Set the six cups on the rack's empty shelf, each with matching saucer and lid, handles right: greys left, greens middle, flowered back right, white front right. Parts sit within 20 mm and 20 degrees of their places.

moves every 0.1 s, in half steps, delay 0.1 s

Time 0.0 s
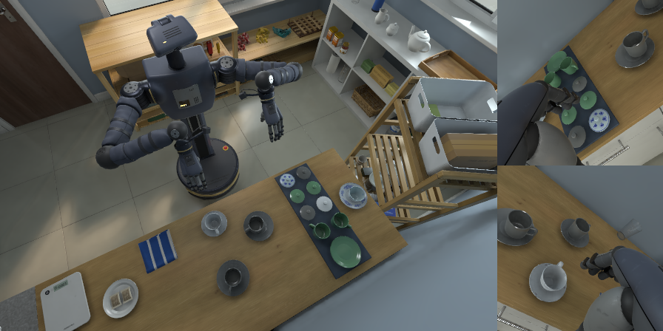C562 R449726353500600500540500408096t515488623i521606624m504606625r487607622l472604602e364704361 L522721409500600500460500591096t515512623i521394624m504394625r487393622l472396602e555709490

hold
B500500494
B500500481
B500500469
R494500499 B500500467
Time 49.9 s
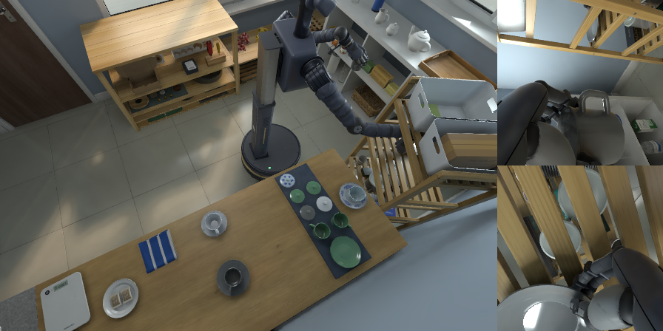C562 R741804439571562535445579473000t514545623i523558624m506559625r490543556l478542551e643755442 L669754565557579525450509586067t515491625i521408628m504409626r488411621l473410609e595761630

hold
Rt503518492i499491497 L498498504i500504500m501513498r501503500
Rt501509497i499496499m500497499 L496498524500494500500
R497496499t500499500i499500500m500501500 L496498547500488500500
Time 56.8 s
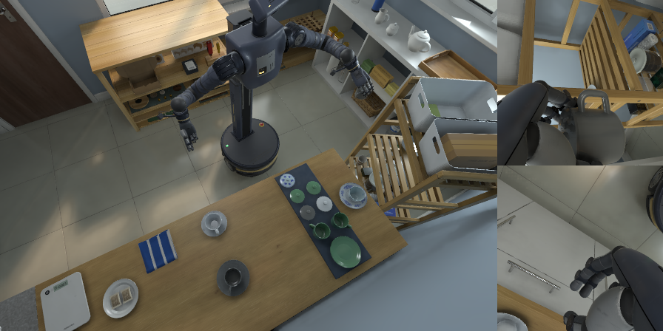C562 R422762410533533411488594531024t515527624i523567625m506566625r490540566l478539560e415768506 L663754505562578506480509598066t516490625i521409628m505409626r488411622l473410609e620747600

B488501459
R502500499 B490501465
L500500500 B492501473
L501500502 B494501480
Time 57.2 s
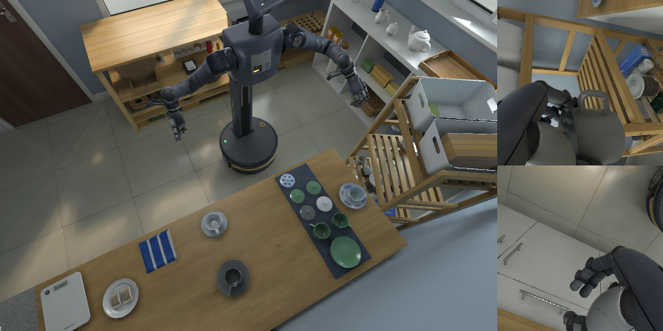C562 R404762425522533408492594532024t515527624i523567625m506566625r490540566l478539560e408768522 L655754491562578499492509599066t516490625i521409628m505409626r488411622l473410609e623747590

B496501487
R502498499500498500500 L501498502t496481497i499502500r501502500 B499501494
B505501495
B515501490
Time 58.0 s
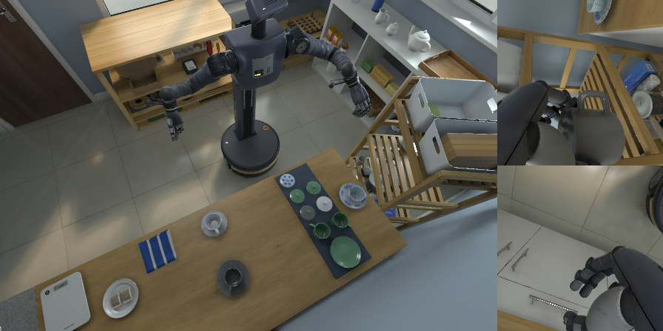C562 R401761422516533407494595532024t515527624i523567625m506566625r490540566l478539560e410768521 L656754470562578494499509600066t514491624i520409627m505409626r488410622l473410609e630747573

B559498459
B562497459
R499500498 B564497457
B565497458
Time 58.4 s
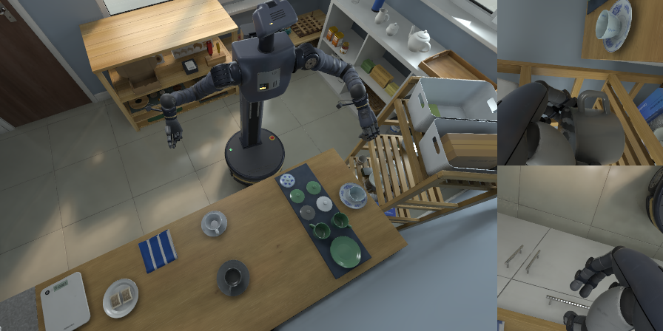C562 R399762410505533406498594533024t515527624i523567625m506566625r490540566l478539560e419768508 L658754428561578487510509599066t515491624i520409627m505409626r488410622l473410609e643747536

B564497461
B559497463
B553497467
Lt500481498i500502500r500502500 B546497472
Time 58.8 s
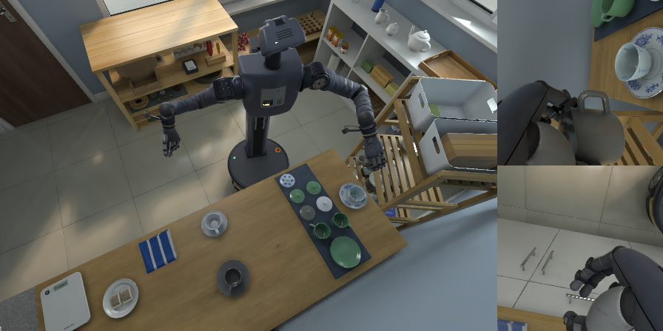C562 R396762397494533406501594533024t515527624i523567625m506566625r490540566l478539560e427768493 L655755385559579480522508597066t515491624i520409627m505409626r488410622l473410609e653747493

B538498479
R499500503 L499496506 B528498487
L501496506 B517499493
hold
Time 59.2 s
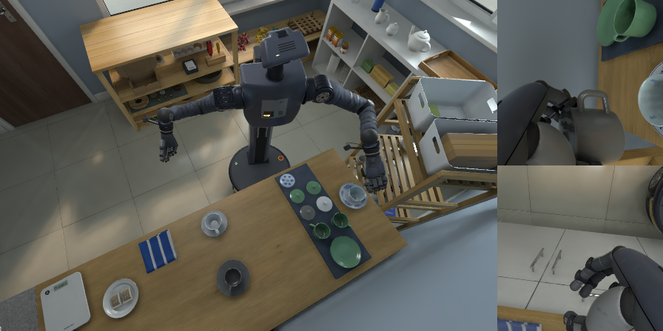C562 R393762390488533406504594533024t515527624i523567625m506566625r490540566l478539560e431768483 L651755361557579477528508596066t516490624i520409627m505409626r488410622l473410609e656747467

L498494508497500499500
R499498506
L498498501
hold
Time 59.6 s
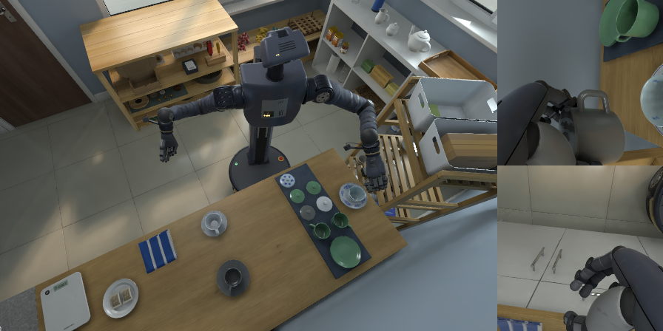C562 R393761391488533406503595532024t515527624i523567625m506566625r490540566l478539560e431768481 L651754363558578476528509596066t516491624i520409627m505409626r488410622l473410609e656747466

hold
hold
hold
hold
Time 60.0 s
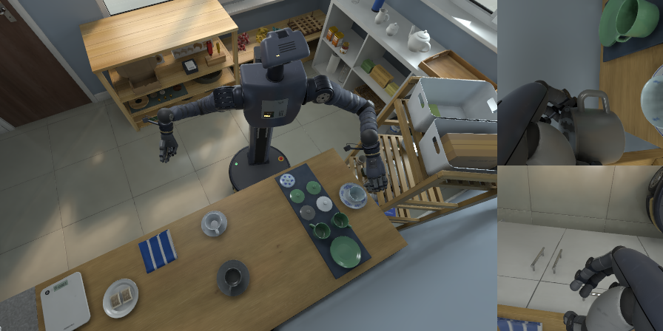C562 R393762390488533406503594533024t515527624i523567625m506566625r490540566l478539560e431768481 L651754362558578476528509596066t516490624i520409627m505409626r488410622l473410609e656747465

hold
L509514511500496500500 B500500500
L521530527500488500500
L532540541497480499500
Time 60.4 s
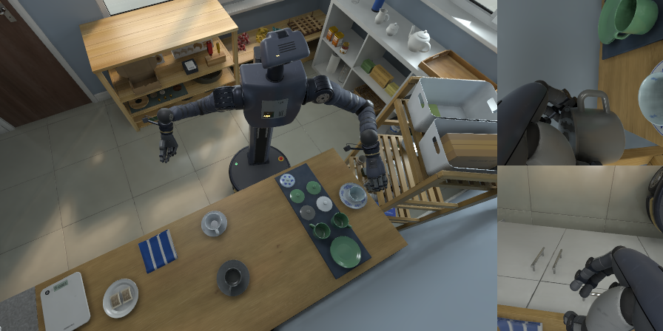C562 R393762390488533406504594533024t515527624i523567625m506566625r490540566l478539560e431768481 L653757364558578477525509596066t516490624i520409627m505409626r488410622l473410609e656748467

L541544547497472499500
L545540550499466498500
L547532549499464498500
L544526548499464498500
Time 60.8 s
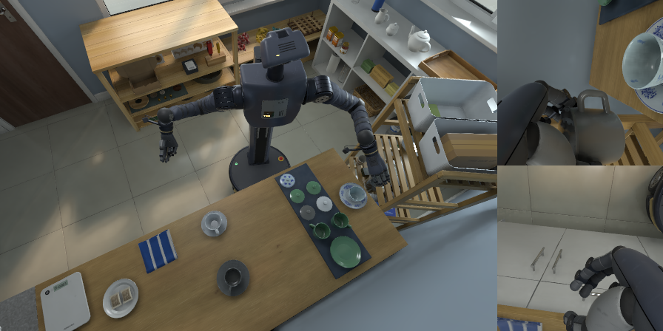C562 R393762390488533406504594533024t515527624i523567625m506566625r490540566l478539560e431768481 L662766374562578489504511599066t516491624i520409627m505409626r488410622l473410609e649756476

L541524547499464498500
L537520548497464499500
L533518550497464499500
L530516552499464498500
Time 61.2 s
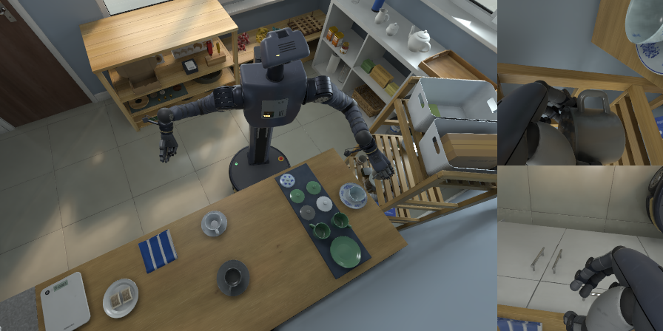C562 R393762390488533406503594533024t515527624i523567625m506566625r490540566l478539560e431768481 L671771386563578505476513596066t516491624i520409627m505409626r488410622l473410609e643762481

L527516551499464498500
L525516552499464498500
L524514554499464498500
L518512552497464499500
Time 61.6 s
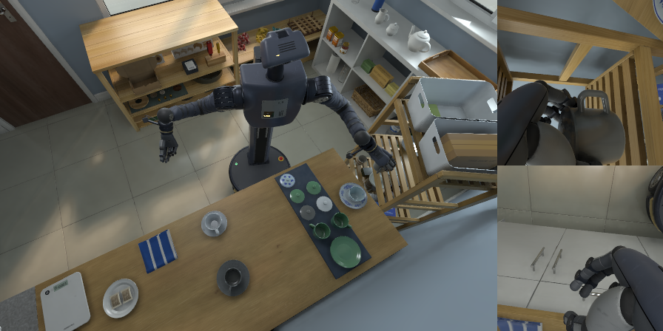C562 R393762390488533406503594533024t515527624i523567625m506566625r490540566l478539560e431768481 L678776400559577523448514584066t516491624i520409627m505409626r488410622l473410609e635767485

L512512554497464499500
L508514554499464498500
L508512554499464498500i501502500r500501500e481512507
L509512556499464498500e483510506
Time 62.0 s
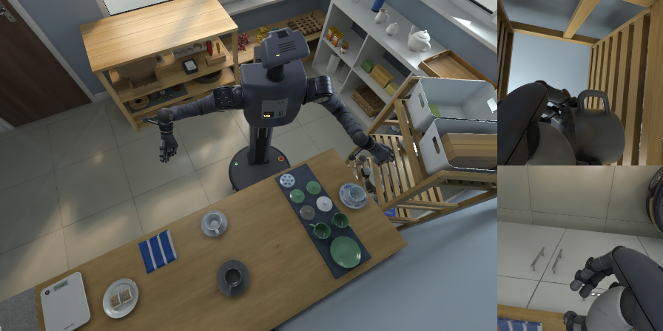C562 R393762390488533406504594533024t515527624i523567625m506566625r490540566l478539560e431768481 L680778411552577536429516569066t516491624i520409627m505409626r488410622l473410609e631770486

L508512554499466498500e482510504
L506510543500472500500e485510502
L505506530500480500500e491506501
L502502515500490500500
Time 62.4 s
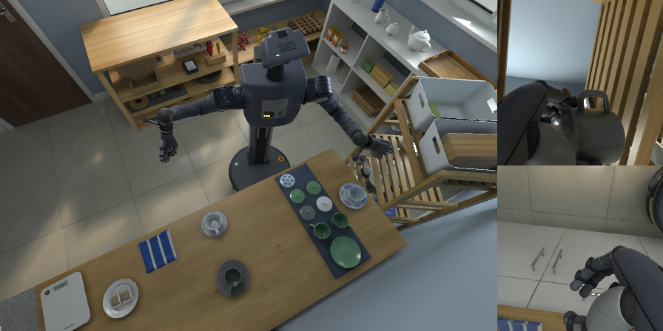C562 R393762390488533406503594533024t515527624i523567625m506566625r490540566l478539560e431768481 L681781422543578546415517550066t516491624i521409627m505409626r488410622l473410609e627773487

hold
hold
hold
L520502506
L546510514
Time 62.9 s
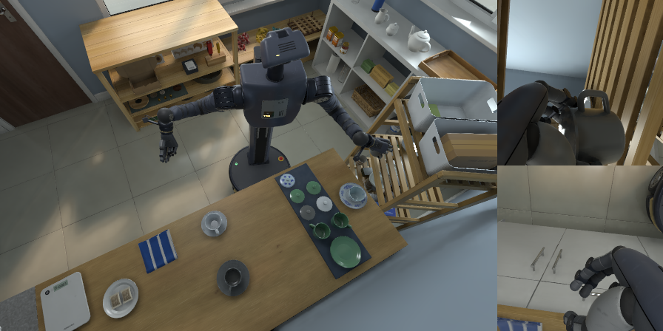C562 R393762390488533406504594533024t515527624i523567625m506566625r490540566l478539560e431768481 L682781423542578547414517548066t516490624i521409627m505409626r488410622l473410609e626773487

L572518521
L591522526499500498500e514484515
L600524528e520480513
L600522528e522482505
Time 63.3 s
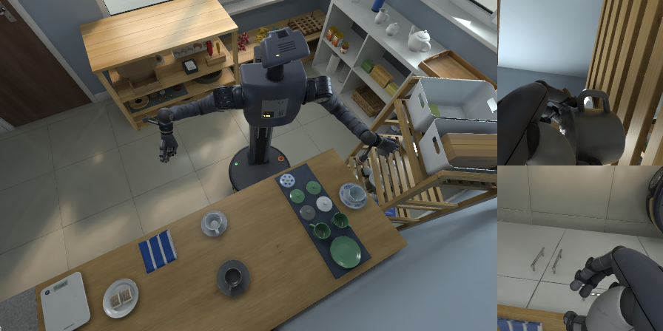C562 R393762390488533406504594533024t515527624i523567625m506566625r490540566l478539560e431768481 L699786429541578547414517548066t516490624i521409627m505409626r488410622l473410609e630770490

L595516528e523482500
L592510527e527480498
L589504525e529478494
L586498524e531476490
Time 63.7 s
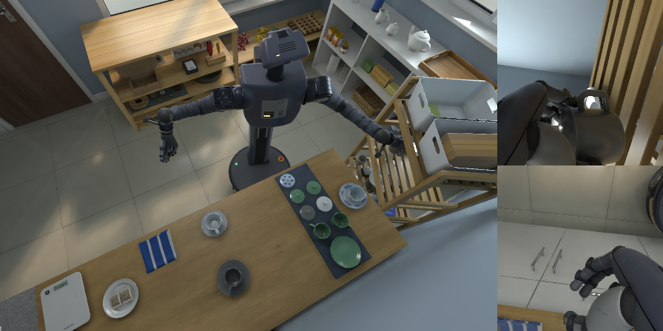C562 R393762390488533406503594533024t515527624i523567625m506566625r490540566l478539560e431768481 L718790434541578547414517547066t516490624i521409627m505409626r488410622l473410609e634766490

L585496523e532476487
L583496524e534474483
L585496523e535472481
L582496522e536470478
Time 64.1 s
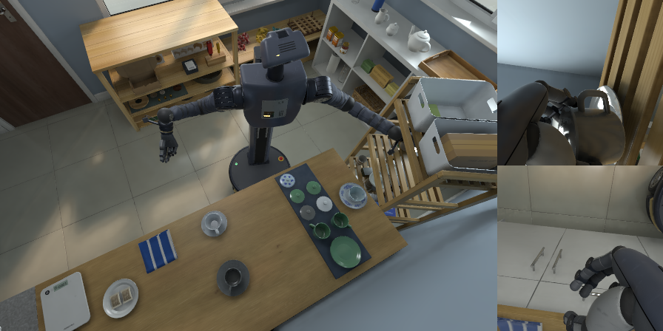C562 R393761390488533406503594533024t515527624i523567625m506566625r490540566l478539560e431768481 L739790441541578547414517547066t516490624i521409627m505409626r488410622l473410609e643759486

L565496518
L545496512
L524496504
L507496500
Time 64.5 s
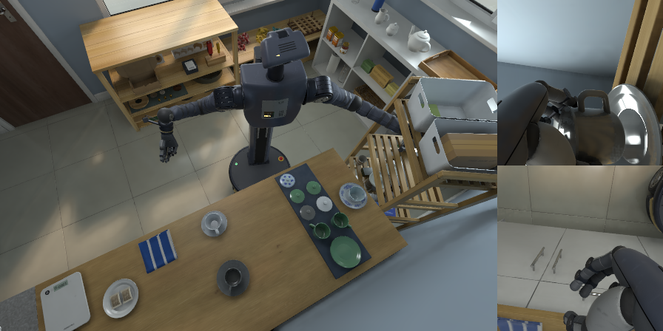C562 R393761390488533406503594533024t515527624i523567625m506566625r490540566l478539560e431768481 L752790444541578547414517547066t516490624i521409627m505409626r488410622l473410609e648755482

hold
hold
L501506497502500503500
L502516496504500507500
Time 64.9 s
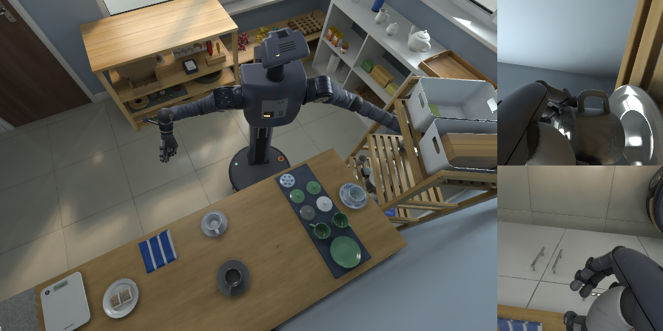C562 R393762390488533406503594533024t515527624i523567625m506566625r490540566l478539560e431768481 L753790444542578547414518548066t516490624i521409627m505409626r488410622l473410609e648755482

L505522497505500508500
L503526498505500508500
L501520497503500505500
L499510498501500502500
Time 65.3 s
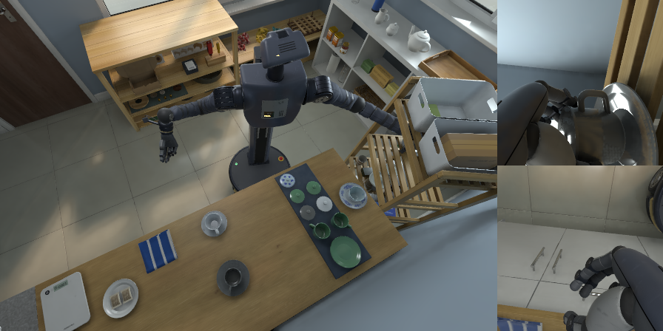C562 R393761390488533406503594533024t515527624i523567625m506566625r490540566l478539560e431768481 L754795444537578550413510548066t516490624i521409627m505409626r488410622l473410609e650754478

hold
L498500501
hold
L500500500
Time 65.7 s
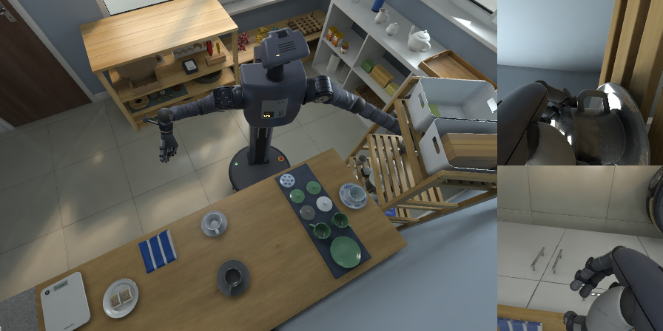C562 R393762390488533406504594533024t515527624i523567625m506566625r490540566l478539560e431768481 L754797444536578551413509548066t516490624i521409627m505409626r488410622l473410609e650754478

Lt499485499m500510499
Lt500495500i500501500m500504500r500501500
Lt500501500i500499500m500499500r500499500
Lt500502500i500497500m500498500r500497500l500498499
Lt500503500i500496500m500497500r500496500l500496499
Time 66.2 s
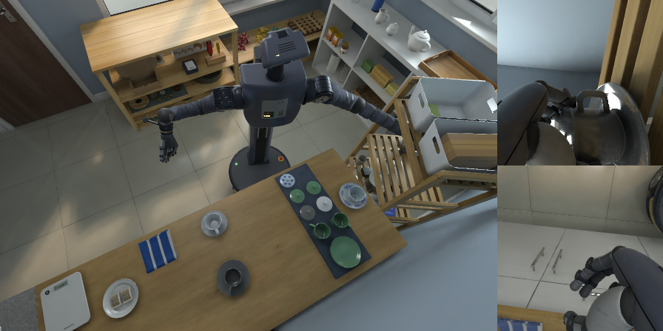C562 R393762390488533406504594533024t515527624i523567625m506566625r490540566l478539560e431768481 L754797444536578551413509548069t516492624i521408627m504408626r488409622l473410609e650754478

Lt500504500i500496500m500496500r500496500l500495498
Lt500514500i500492499m500492500r500492500l500492497
Lt500512500i500492498m500495500r500494500l499493497
Li500495499
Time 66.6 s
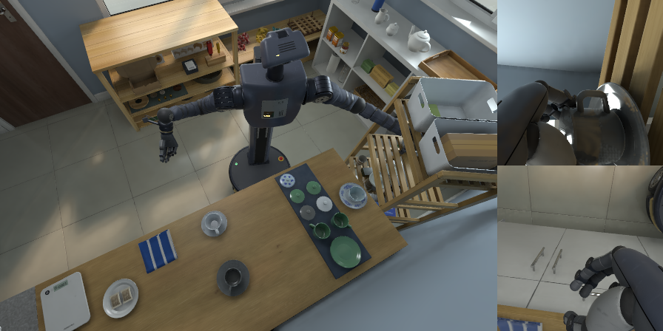C562 R393762390488533406504594533024t515527624i523567625m506566625r490540566l478539560e431768481 L754797444536578551413509548086t515502625i521400626m504401626r488402622l473403606e650754478

Li500499500r500499499
Li500502500
Li500503500
hold
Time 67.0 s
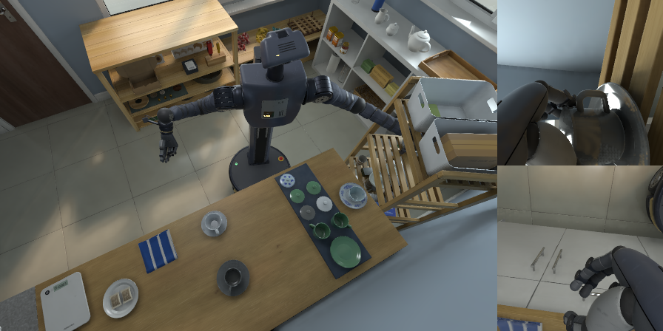C562 R393762390488533406504594533024t515527624i523567625m506566625r490540566l478539560e431768481 L754797444536578551413509548090t515506624i521403627m504400626r488400621l472400605e650754478

Li500496499
Li500493498
Li500495498
L499500498i500500499
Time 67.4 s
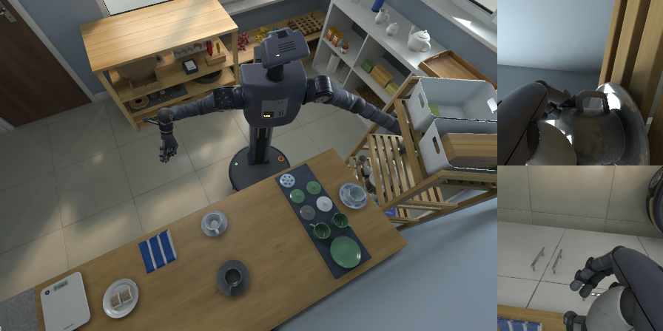C562 R393762390488533406504594533024t515527624i523567625m506566625r490540566l478539560e431768481 L754797444536578551413509548091t515506624i521400626m504400626r488400621l472400605e650754478

L496496493i500499499
L491492485499500498500
L483484473494500490500
L473476465490500480500
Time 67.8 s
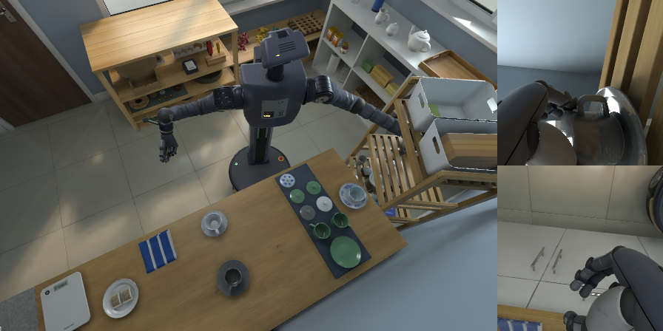C562 R393762390488533406503594533024t515527624i523567625m506566625r490540566l478539560e431768481 L752795440539578549413513548089t515506624i521404627m504400626r488400621l472400605e649756478

L453478463490500480500
L436484465491500485500
L416492467e461532524
L404496470e463528523
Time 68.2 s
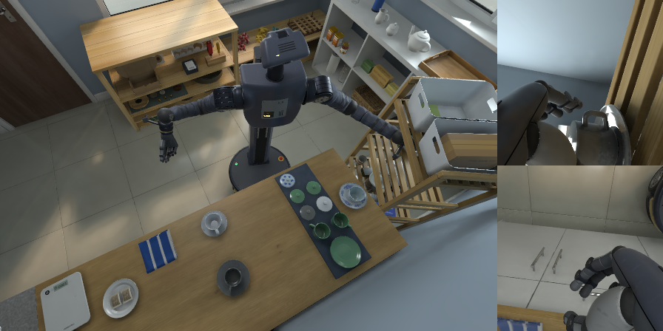C562 R393762390488533406504594533024t515527624i523567625m506566625r490540566l478539560e431768481 L741791433548576544415526547089t515506624i521403627m504400626r488400621l472400605e643762481

L398500472502500499500e461530517
L397502470e461530513
L397498470e464526506
L397492470e468524501
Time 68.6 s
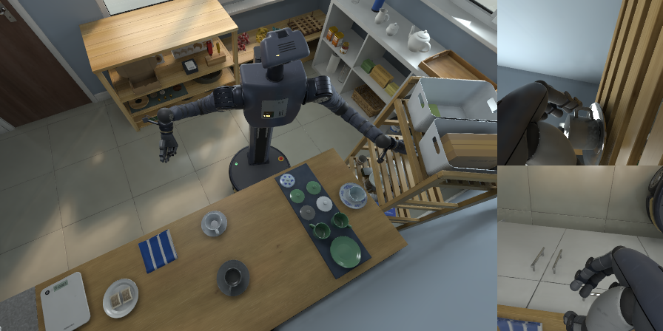C562 R393762390488533406504594533024t515527624i523567625m506566625r490540566l478539560e431768481 L718790426549575544416527547089t515506624i521403627m504400626r488400621l472400605e634768485

L399484471e474522495
L399478471e478520490
L399474471e482518486
L405474472e485516479
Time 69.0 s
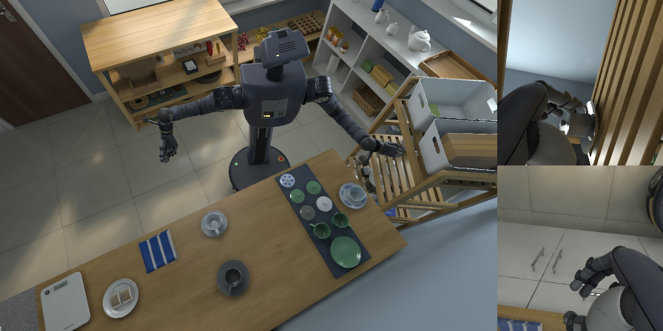C562 R393762390488533406504594533024t515527624i523567625m506566625r490540566l478539560e431768481 L696786420549576544416527547089t516506624i521403627m504400626r488400621l472400605e627773485

L422480477e489514479
L445486483e495510480
L470494490
hold
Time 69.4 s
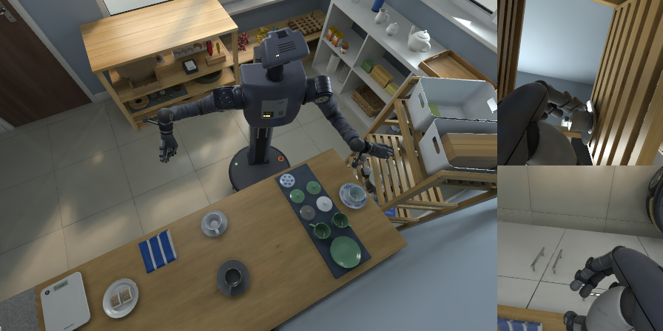C562 R393762390488533406504594533024t515527624i523567625m506566625r490540566l478539560e431768481 L680782415549576544416527547089t516506624i521403627m504400626r488400621l472400605e624777481

hold
hold
hold
Le530478510
Le557454519
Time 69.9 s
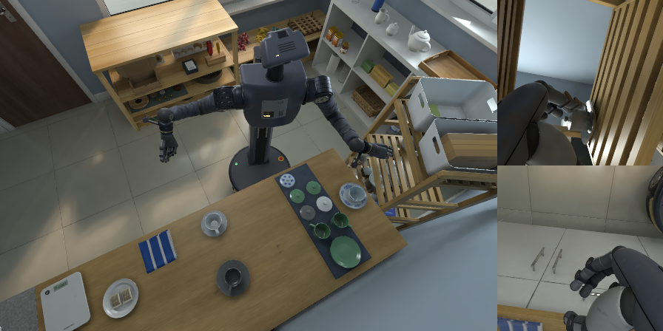C562 R393762390488533406504594533024t515527624i523567625m506566625r490540566l478539560e431768481 L680782415548576544416526547089t516506624i521403627m504400626r488400621l472400605e624777481

Le564444519
Le563442515
Le560440510
Le557436505
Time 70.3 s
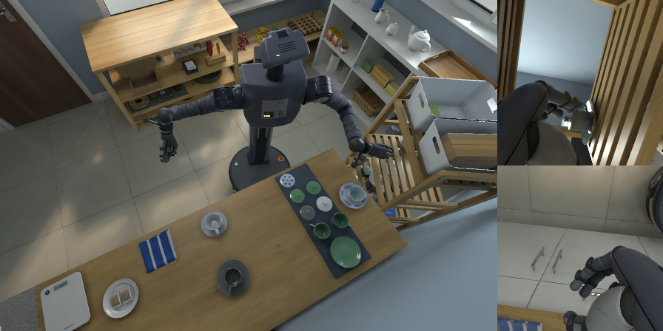C562 R393762390488533406504594533024t515527624i523567625m506566625r490540566l478539560e431768481 L680782415548575544416527547089t516506624i521403627m504400626r488400621l472400605e641762485

Le554434500
Le549434496
Le541442494
hold
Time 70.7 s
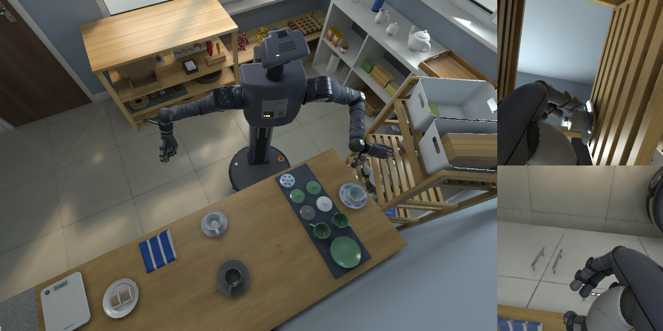C562 R393761390488533406503594533024t515527624i523567625m506566625r490540566l478539560e431768481 L680782415548575544416527547089t516506624i521403627m504400626r488400621l472400605e650751485

hold
hold
L493494481500506504500t499498500i500495499m500502500r500503500l500502501e507494489
L486490462501516506500t499489500i500503499m500510500r500512500l501509504
